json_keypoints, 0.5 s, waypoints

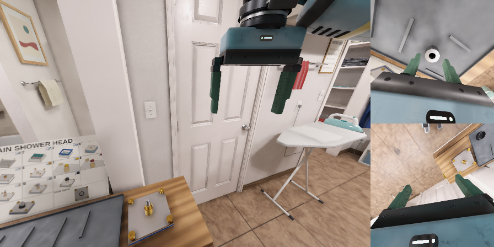R 418 -106 487, 0 0 -100, 0 100 0, 110. L 344 719 63, 0 1 -100, -66 75 1, 56. Base. Camera 180 3 544, 93 3 -36, 3 -100 0
{"right": {"points": [418.2, -106.7, 607.0, 418.5, -171.4, 486.8, 418.4, -41.4, 487.2]}, "left": {"points": [344.3, 718.1, 183.3, 319.3, 747.3, 63.5, 369.5, 690.7, 63.1]}, "base": [0.0, 0.0, 0.000]}

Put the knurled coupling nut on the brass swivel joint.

{"right": {"points": [418.6, -106.3, 607.5, 418.6, -171.2, 487.4, 418.6, -41.2, 487.5]}, "left": {"points": [344.0, 717.5, 157.2, 319.3, 746.7, 37.4, 368.8, 689.5, 37.1]}, "base": [0.0, 0.1, 0.000]}
